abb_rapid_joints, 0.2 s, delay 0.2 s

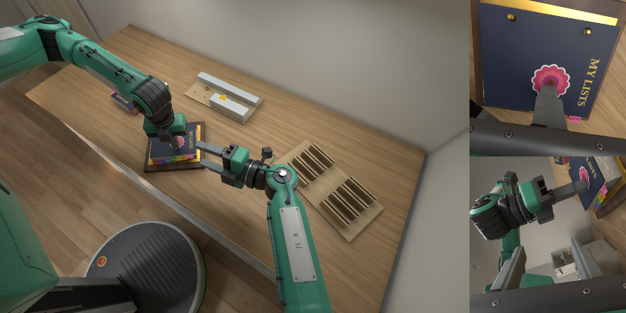R joints 48 48 -69 100 -31 60 5, 476 -73 170, -32 94 -9, -12 -14 -98, 60. L joints 68 32 -89 114 68 -88 130, 469 80 65, 1 0 -100, 75 -67 1, 0. Torso joints 664. Base. Camera 344 -337 659, 33 36 -87, 70 -71 -3
T_ROB_R: MoveAbsJ [47.9,47.8,-68.5,100.4,-31.4,59.6,5.0], vmax, fine, tool0;
T_ROB_R: g_MoveTo 59.5;
T_ROB_L: MoveAbsJ [68.3,31.9,-88.9,113.9,68.5,-87.7,130.4], vmax, fine, tool0;
T_ROB_L: g_MoveTo 0.0;
Set_torso [663.9];
Set_base [0.0,0.0,0.0];

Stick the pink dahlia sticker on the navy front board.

T_ROB_R: MoveAbsJ [48.0,47.7,-68.5,100.4,-31.4,59.6,5.1], vmax, fine, tool0;
T_ROB_L: MoveAbsJ [69.2,33.1,-88.8,113.4,69.6,-87.2,128.7], vmax, fine, tool0;
Set_base [0.0,0.1,0.0];
